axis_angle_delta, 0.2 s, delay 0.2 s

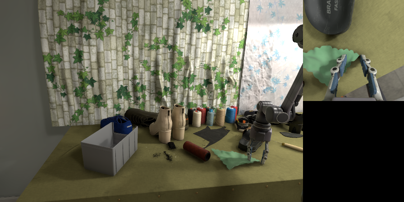R 222 -367 21, 0 0 -100, -99 -10 0, 41. Camera 140 513 477, 59 -77 -26, -79 -61 1

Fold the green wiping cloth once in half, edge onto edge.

position: 0.0 0.0 -0.3; gripper: 0.0
